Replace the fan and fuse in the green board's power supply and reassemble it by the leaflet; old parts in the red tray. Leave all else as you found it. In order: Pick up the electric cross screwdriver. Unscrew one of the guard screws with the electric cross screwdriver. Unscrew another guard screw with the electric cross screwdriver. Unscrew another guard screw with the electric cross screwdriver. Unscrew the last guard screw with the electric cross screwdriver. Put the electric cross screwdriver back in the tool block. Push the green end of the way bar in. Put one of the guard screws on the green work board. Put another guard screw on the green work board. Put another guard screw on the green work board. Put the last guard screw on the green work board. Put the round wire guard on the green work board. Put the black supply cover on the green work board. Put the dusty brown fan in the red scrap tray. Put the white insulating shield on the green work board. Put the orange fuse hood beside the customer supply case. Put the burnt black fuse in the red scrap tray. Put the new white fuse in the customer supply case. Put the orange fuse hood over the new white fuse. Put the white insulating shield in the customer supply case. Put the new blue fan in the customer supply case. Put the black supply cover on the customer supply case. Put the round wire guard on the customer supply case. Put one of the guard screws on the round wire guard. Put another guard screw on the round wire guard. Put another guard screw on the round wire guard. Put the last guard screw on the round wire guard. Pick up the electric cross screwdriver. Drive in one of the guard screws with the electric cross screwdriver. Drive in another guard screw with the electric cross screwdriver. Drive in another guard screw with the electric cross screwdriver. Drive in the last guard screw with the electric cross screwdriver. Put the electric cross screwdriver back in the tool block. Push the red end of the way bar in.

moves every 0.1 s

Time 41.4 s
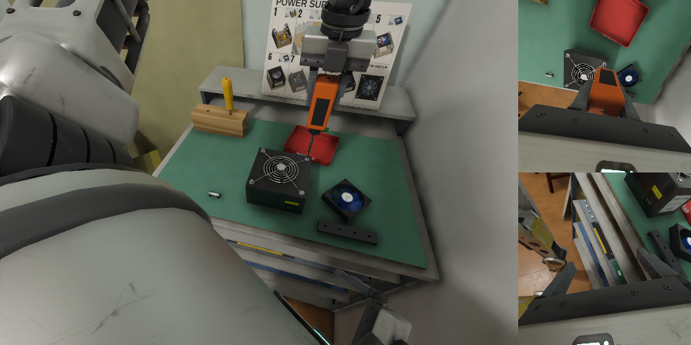C551 R534622264457563564545453576110e528597164 L533562343501600500597500475042e461506341 E544551

hold
hold
hold
hold
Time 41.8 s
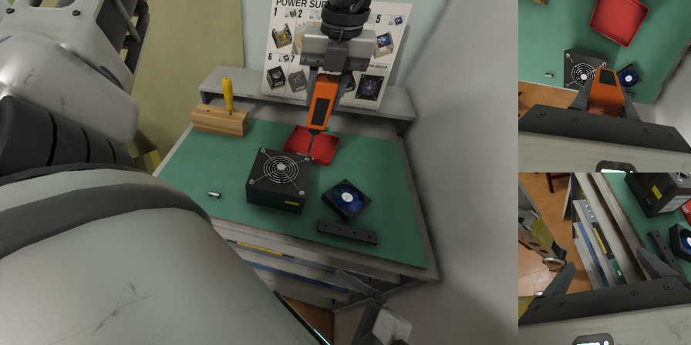C551 R535622264457563564545453576110e528597164 L533562343501600500597499475042e461506341 E544551

hold
L500510501
hold
L500510501
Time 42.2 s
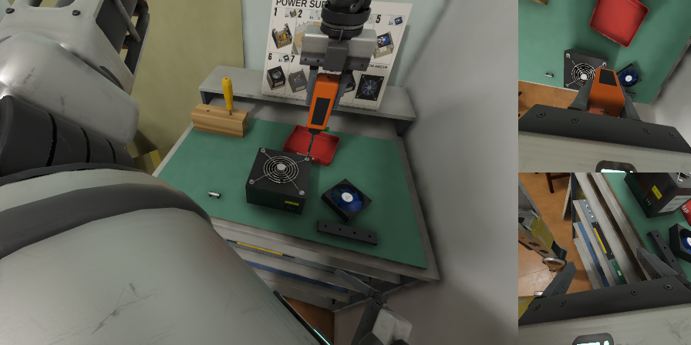C551 R535622264457563564545453576110e528597164 L533561344501600500597499475042e461506341 E544551

hold
L500509501
hold
L500510501
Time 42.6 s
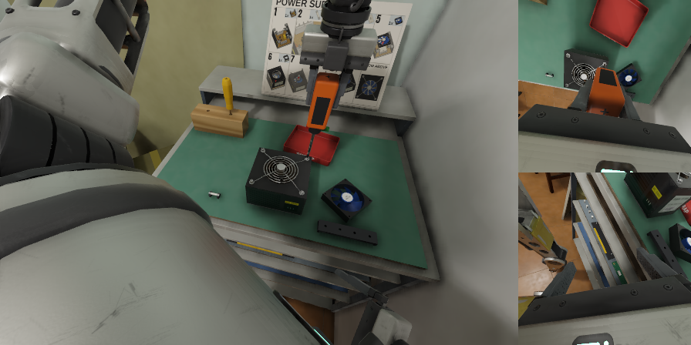C551 R535622264457563564545453576110e528597164 L533561343501600500597499474042e461506341 E544551

hold
hold
hold
hold
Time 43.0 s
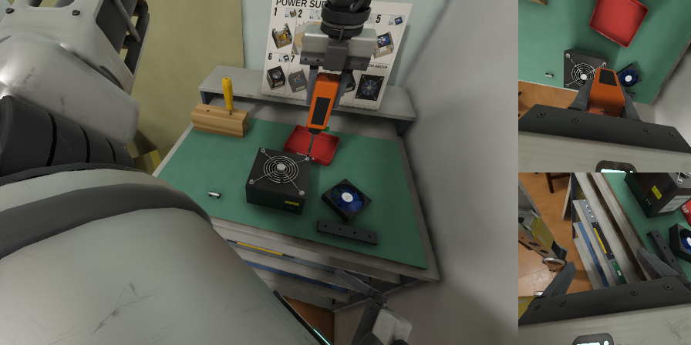C551 R535622264457563564545453576110e528597164 L533561344501600500597499475042e461506341 E544551

hold
hold
hold
hold
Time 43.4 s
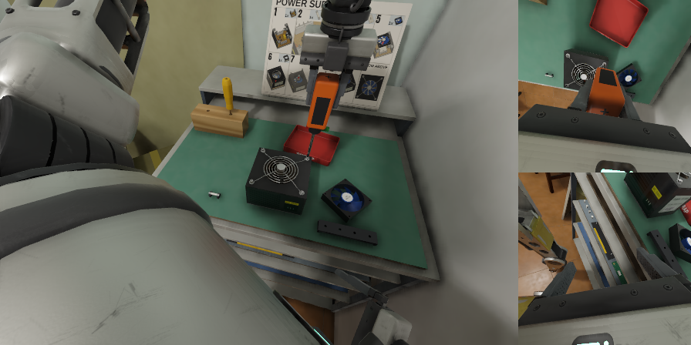C551 R535622264457563564545453576110e528597164 L533561344501600500597499475042e461506341 E544551

hold
hold
hold
hold
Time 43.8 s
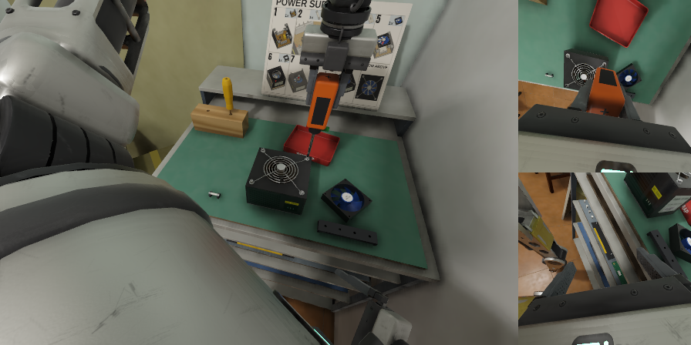C551 R535622264457563564545453576110e528597164 L533561344501600500597499475042e461506341 E544551

hold
hold
hold
hold
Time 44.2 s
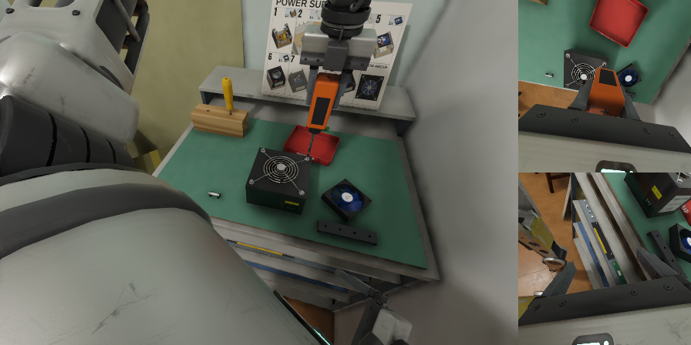C551 R535622264457563564545453576110e528597164 L533561344501600500597499475042e461506341 E544551

L500499500
L500489499
L498480492
L495479482
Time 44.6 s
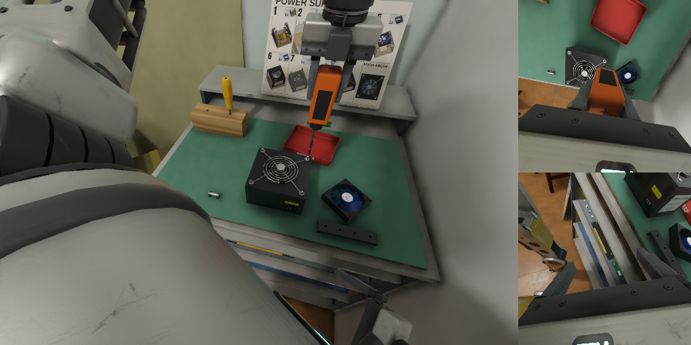C551 R534622264457563564545453576110e528597163 L532556341501600500597499475042e460504340 E544551

L492488469
L490498460
L489504458499499500500e495494497
L490507461
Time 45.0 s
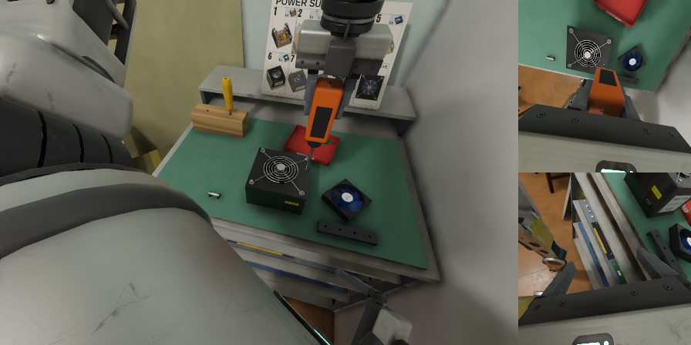C551 R534622264457563564545453576110e528597163 L528556324501600500597499476042e457502339 E544551

L492508470
L495508480
L498505490
hold
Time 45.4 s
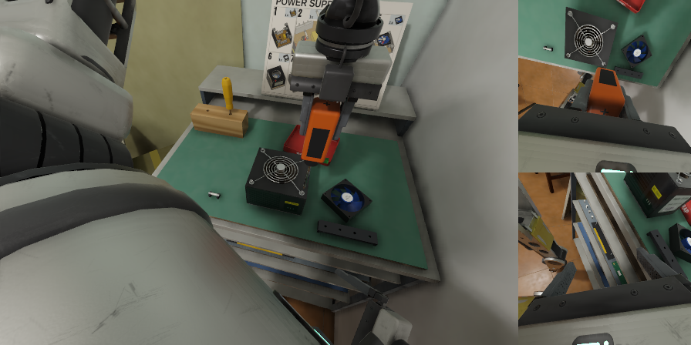C551 R534622264457563564545453576110e528597163 L526559316501600499597499476042e457502339 E544551

hold
hold
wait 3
L499502500
L498506499
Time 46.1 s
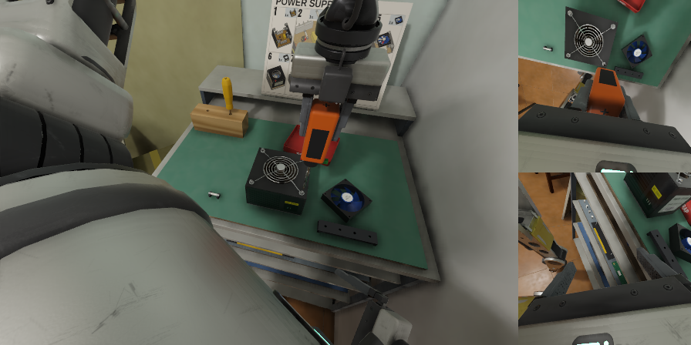C551 R534622264457563564545453576110e528596163 L526560316501600499597499476042e457502339 E544551

L498509498
L499510499
L500509500
L500509500500500501500
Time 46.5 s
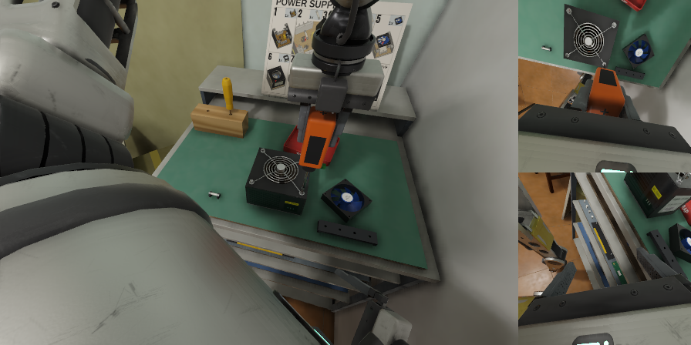C551 R535622264457563564545453576110e528597164 L526562316501600499597499476042e457503340 E544551

hold
hold
L499508501
hold
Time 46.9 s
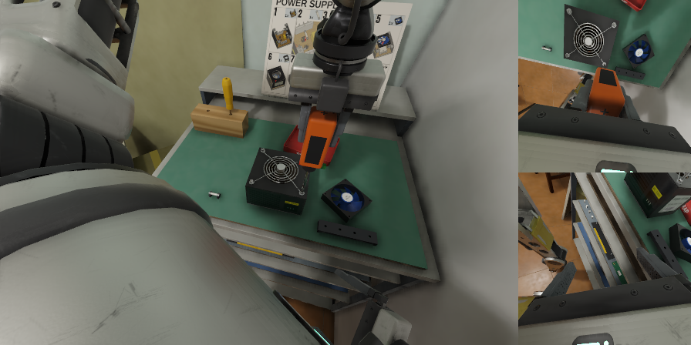C551 R534622264457563564545453576110e528597164 L526562316501600499597499475042e457503340 E544551

L499507501
hold
hold
hold
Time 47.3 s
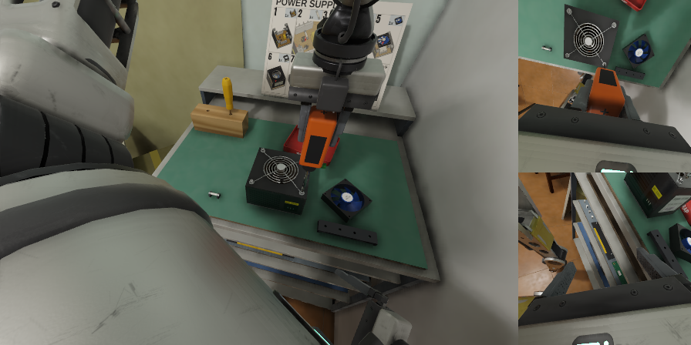C551 R534622264457563564545453576110e528597164 L526562316501600499597499475042e457503340 E544551

hold
hold
L499507501
hold
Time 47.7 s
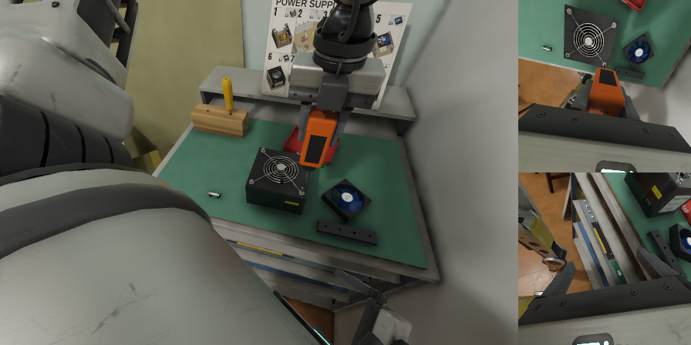C551 R534622264457563564545453576110e528597164 L526562316501600499597499475042e457503340 E544551

hold
hold
L500507500
hold
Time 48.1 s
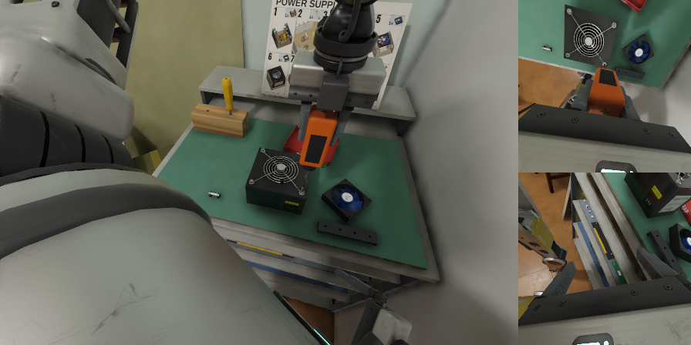C551 R534622264457563564545453576110e528597164 L526562316501600499597499476042e457503340 E544551

hold
hold
L499507501
hold
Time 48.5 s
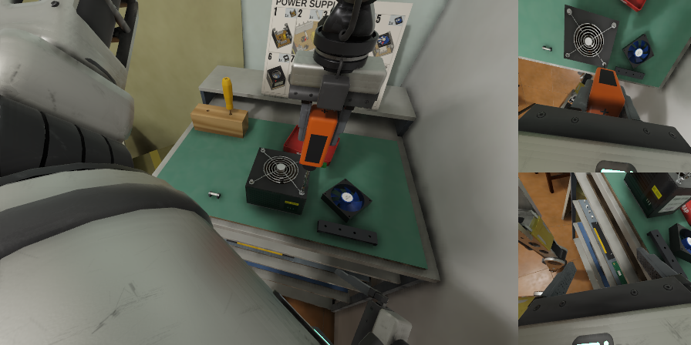C551 R534622264457563564545453576110e528597164 L526561316501600499597499475042e457503340 E544551

hold
hold
hold
hold
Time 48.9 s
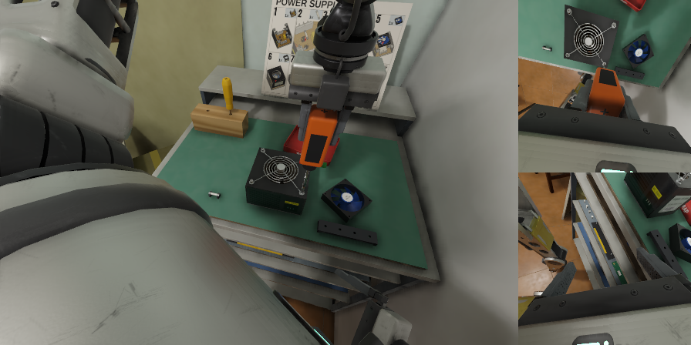C551 R534622264457563564545453576110e528597164 L526561316501600499597499476042e457503340 E544551

hold
hold
hold
hold
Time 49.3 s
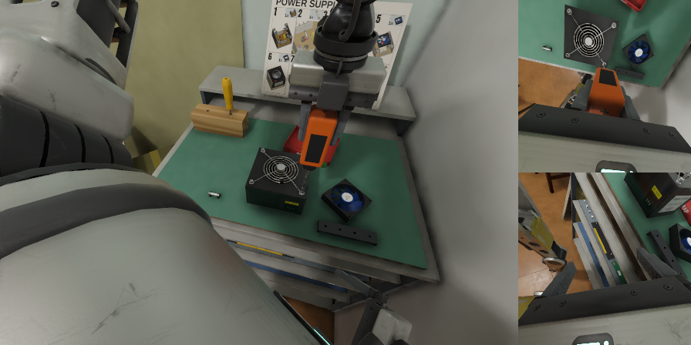C551 R534622264457563564545453576110e528597164 L526561316501600499597499476042e457503340 E544551

hold
hold
hold
hold
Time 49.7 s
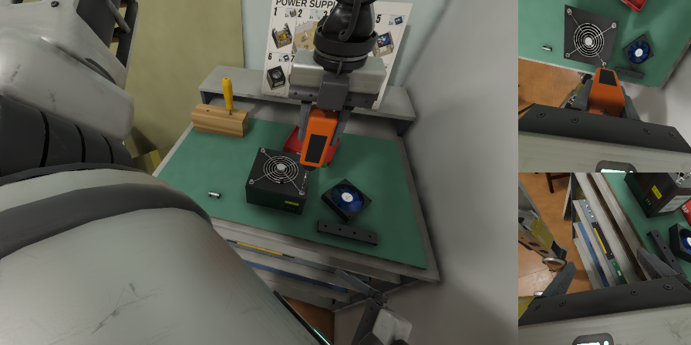C551 R534622264457563564545453576110e528597164 L526561316501600499597499476042e457503340 E544551

hold
hold
hold
R505494511504499496460 L499498500
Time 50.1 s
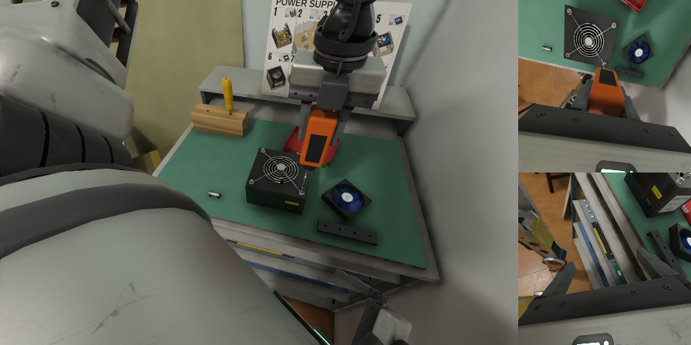C551 R535622264457563565544452576110e528596164 L526561316501600499597499476042e457503340 E544551

R510486521508498492460 L499490500
R512480528511497490460 L502486496500497500500
R513476531513497489460e510508522 L504490491500493500500
R514474533514497488460e509508524 L507498487500489500500
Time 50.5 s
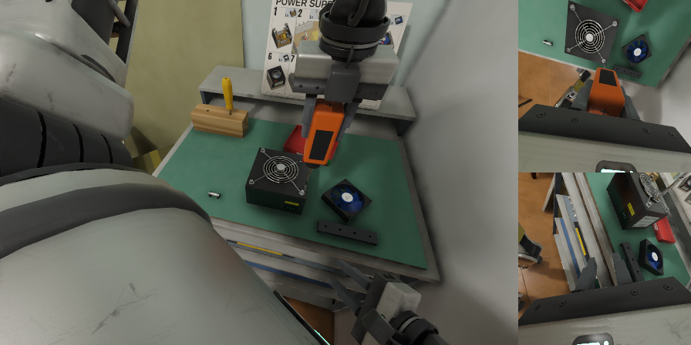C551 R539614275463558572534436569030e533600171 L526558314501600499598499481042e458501339 E544551

R513474533514497487470 L509505484500486500500
R512473532514497487500 L510509482500484500500
R512471531514497488500 L510511480500483500500
R511470531515497488500e513504524 L511513480500483500500
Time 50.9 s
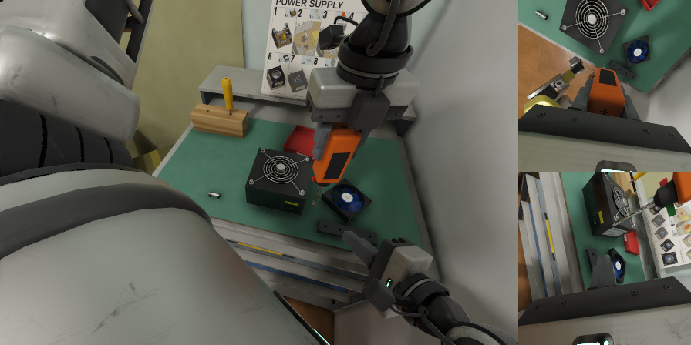C551 R546600291470547583514416552000e539603182 L531562305501600500600499508042e466499338 E544551

R510470530514497488500e511503525 L510514481500483501500
R508470528513497488500e513502524 L509514484500486500500
R507471525513497489500e514501521 L508513488500489500500
R506477520511498491500 L511507495500494500500
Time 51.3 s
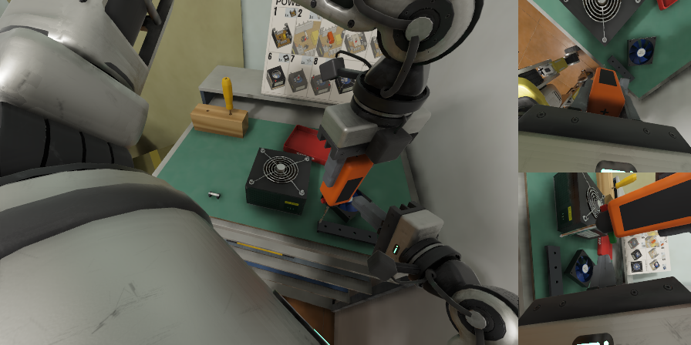C551 R549587303473534590496406535000e545604192 L535568299500600500596500527042e475498336 E544551

R504484514508499493500 L515501502
R502491507 L513499503
L508499502e506497497
L506499502
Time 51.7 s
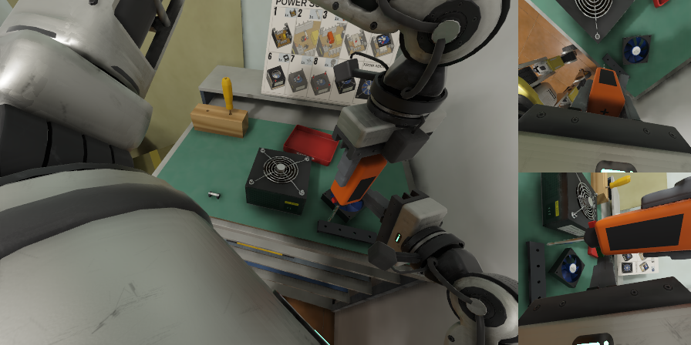C551 R550584306474531591492405530000e548604196 L540569300500600500596500527042e479498335 E544551

L506499502
L506499502
L506499502
hold
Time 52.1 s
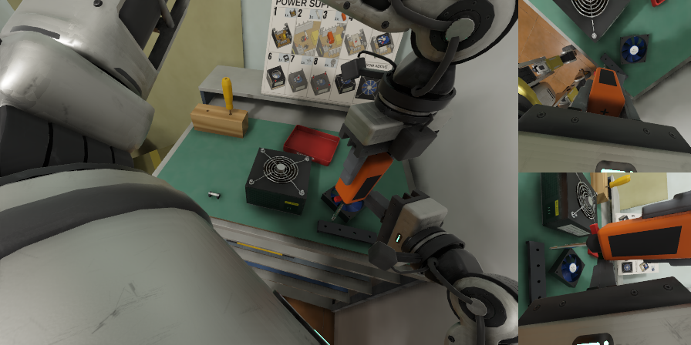C551 R550584306474531591492405530000e547604196 L543569301500600500596500527042e481498335 E544551

hold
hold
R498510492496501504500 L493493499500499500500
R496520483492502508500 L486487501
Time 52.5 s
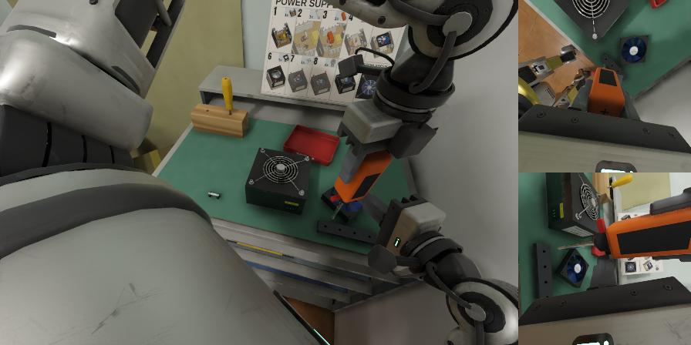C551 R549587303474534590496406534000e547604194 L541567301500600500596500528042e480497335 E544551

R493527476489502510500e486500480 L480483512500496500500
R491530473487503511500 L476482525500493500500
R491531471486503512500 L472484534500490500500
R490530470486503513500 L469488538500489500500e456507504
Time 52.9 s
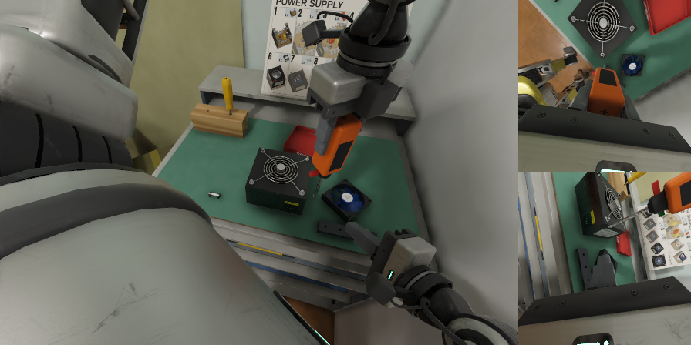C551 R546600291470546584514415551000e541603184 L530560313501600500592499539042e464497337 E544551

R489530469486503513500 L468491539500489501500e456508502
R488529469486503512500 L468493540500489501500e458511500
R488527468486503512500 L468495541501489500500e461514498
R487526468486503512500 L467495540501489500500e463515496
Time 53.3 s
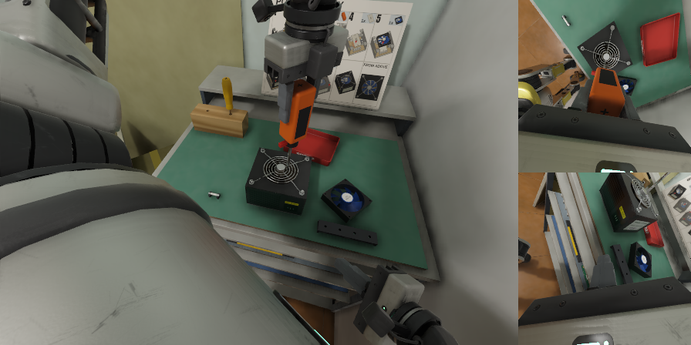C551 R540612277464556574532432566000e534601173 L515557330501600500584499554042e445503338 E544551

R487525468486503512500 L467496540500489501500e467517496
R487523470487503511500 L468497540500489501500e471516495
R489518476490502509500 L468498541501488501500e474514494
R492512482493501507500 L467497541501488500500e477513493
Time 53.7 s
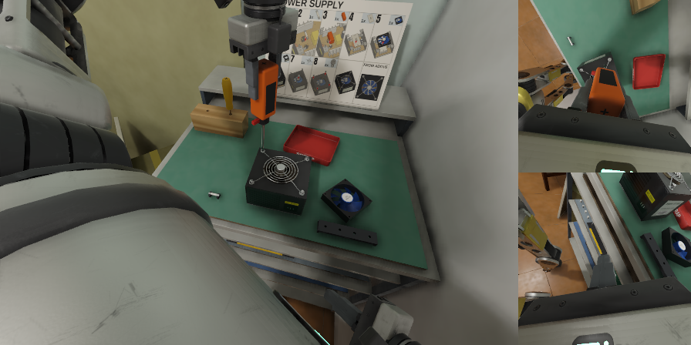C551 R536621266458562566543449575000e529597164 L503556346500600500575500566042e432510335 E544551

R496506490496501504500 L467498541500489500500
L468498540500489501500
L468498540501489501500
L468499541501489500500
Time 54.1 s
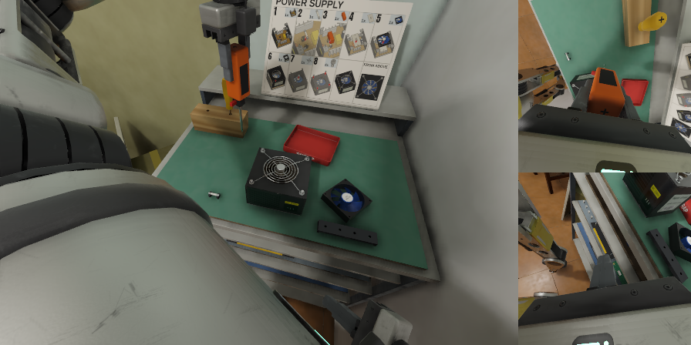C551 R535622264457563565546453576000e528596163 L487556366500600500561500579042e425515333 E544551

L467500541500488500500
L467500541500488501500
L468500541501489501500
L468501540501489500500e504496502
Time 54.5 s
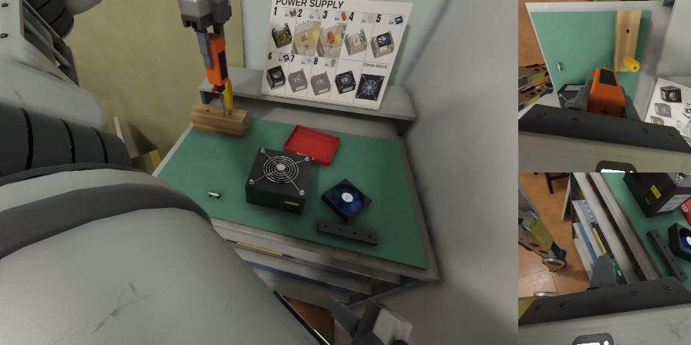C551 R535622264457563565546453576000e529596163 L472557384500600499546501589042e423517333 E544551

L468503540501489500500e507494503
L469504541501489501500e513495506
L471508539501490501500e517495508
L474511534501491501500
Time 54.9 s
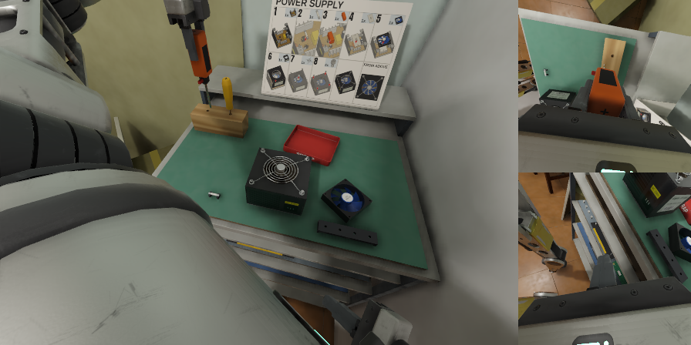C551 R535622264457563565546453576000e529596163 L459560400501600499531501595042e428515335 E544551

L481512525501493501500
L489512515501496501500
L496507507
hold
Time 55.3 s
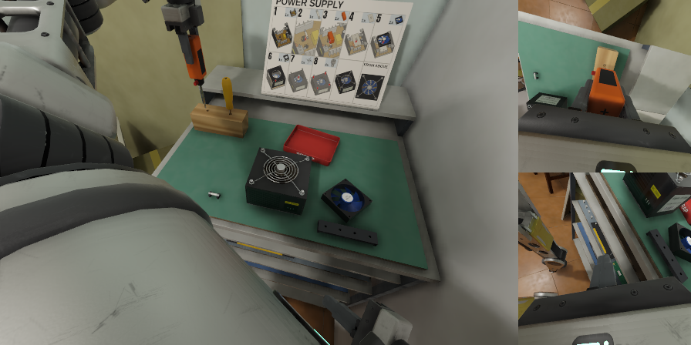C551 R535622264457563565545453576000e529596163 L454565406500600500526500597042e433516337 E544551

hold
hold
L500499500
hold
L500499500
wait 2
L501500500
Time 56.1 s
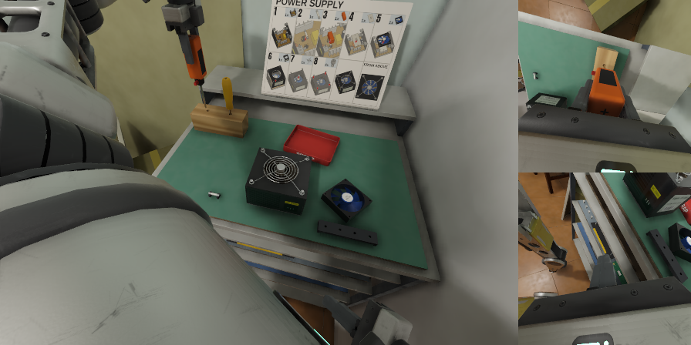C551 R535622264457563565545453576000e529596163 L454565406500600500526500597042e433516337 E544551

L503502500
L504503500
L503503500
L501503499
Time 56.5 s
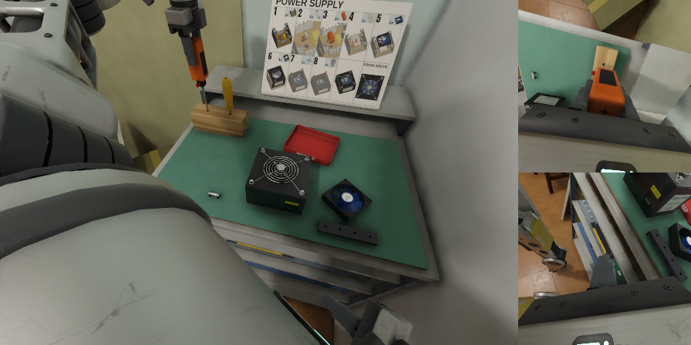C551 R535622264457563565545453576000e529596163 L455566406500600500526500597042e434516338 E544551

L500504499
L500505500
L500505500
L500504500
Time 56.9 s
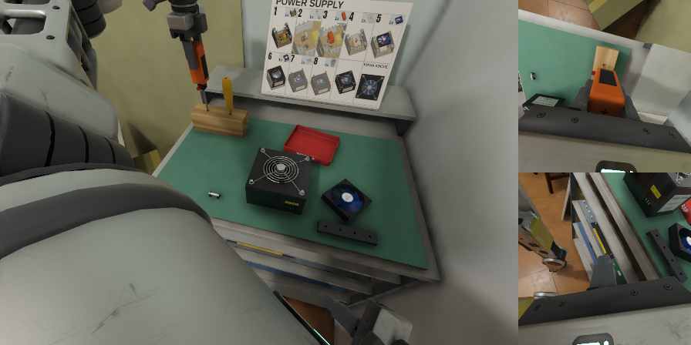C551 R535622264457563565545453576000e529596163 L455569406500600500526500597042e433517338 E544551

hold
hold
L500500500
L500510500
